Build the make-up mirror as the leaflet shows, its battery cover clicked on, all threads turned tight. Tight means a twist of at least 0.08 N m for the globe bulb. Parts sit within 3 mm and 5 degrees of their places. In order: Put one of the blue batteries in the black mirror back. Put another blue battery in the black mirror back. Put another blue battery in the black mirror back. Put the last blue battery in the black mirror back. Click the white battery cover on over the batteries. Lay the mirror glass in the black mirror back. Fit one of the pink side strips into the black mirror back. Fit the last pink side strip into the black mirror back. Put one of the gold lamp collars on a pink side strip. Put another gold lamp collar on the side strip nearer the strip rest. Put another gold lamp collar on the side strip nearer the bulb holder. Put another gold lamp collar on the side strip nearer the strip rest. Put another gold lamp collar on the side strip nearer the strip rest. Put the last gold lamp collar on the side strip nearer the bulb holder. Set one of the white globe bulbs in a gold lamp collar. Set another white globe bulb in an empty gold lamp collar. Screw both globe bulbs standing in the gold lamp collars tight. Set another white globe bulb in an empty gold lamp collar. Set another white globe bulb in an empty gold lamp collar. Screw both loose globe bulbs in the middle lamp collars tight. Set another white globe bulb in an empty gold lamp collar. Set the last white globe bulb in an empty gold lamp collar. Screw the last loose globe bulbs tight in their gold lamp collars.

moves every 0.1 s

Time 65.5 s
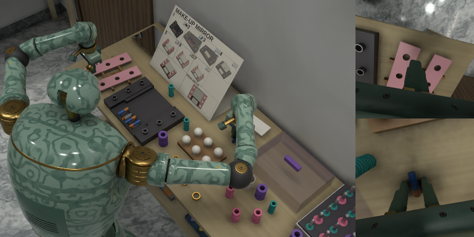C552 R559858502500600500436500577025e548804431 L411834573500600500439499580000e343800560

hold
hold
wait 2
R499487499 L486499505
R499474499 L475499510
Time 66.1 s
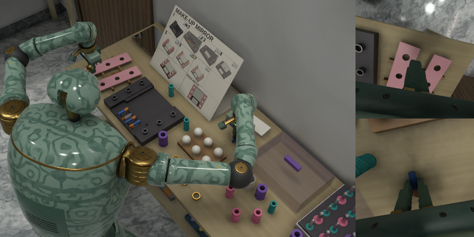C552 R559856502500600500436500577013e548803431 L409834574500600501439499580000e341800559

R498459500 L479499508
R496452501500502500500
R484457504500513501500
R468467507500526501500 L500500499
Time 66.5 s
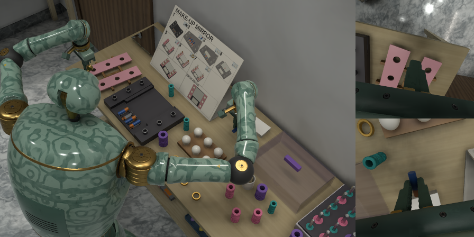C552 R557839503500600501441499581013e548799432 L404834576500600500439500580000e337801558

R455482511499537501500
R449493512499543502500
R446499513500545503500e500490514
R445500513501545502500e499488517
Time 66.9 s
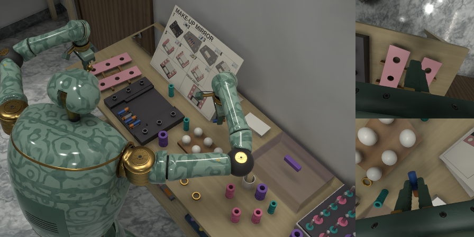C552 R537834508498600501494499600013e548794438 L404834576500600500439499580000e337801558

R445500513500544502500
R445500513500544503500
R446500513501544503500
R446500514501544502500
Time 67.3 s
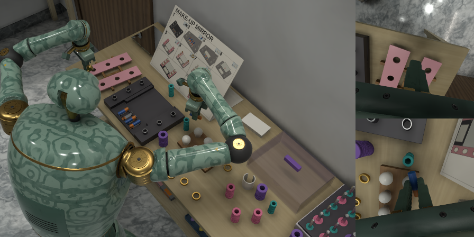C552 R515834514497600503554499584013e547789447 L404834576500600501439499580000e337801558

R446500514501544502500
R446500514502545501500
R447500513502545501500
R447500513502545501500
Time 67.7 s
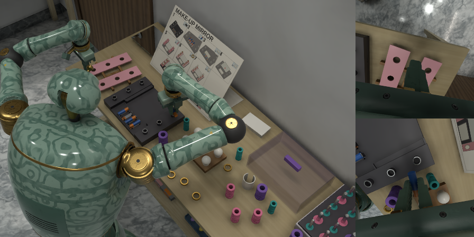C552 R493834519499600506593499535013e542782463 L404834576500600501439499580000e337801558

R447500514502544501500
R447500514503544500500
R447499514503544500500
R446500513503545500500
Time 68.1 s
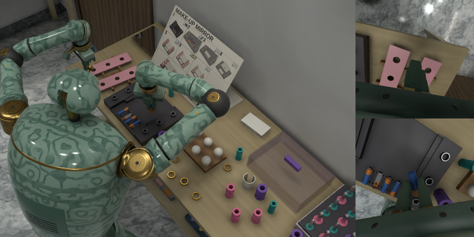C552 R472834525504600508597498474013e528769480 L404834576500600500439499580000e337801558

R447502513503547501500
R451506512503546501500
R462515509502533501500
R474522506502517501500
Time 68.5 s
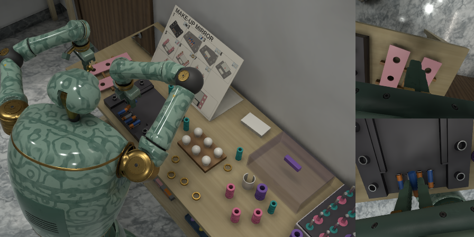C552 R452837530509599506565499424013e507760493 L404834576500600501439499580000e337801558

R487517503501506501500
hold
R499500500
hold
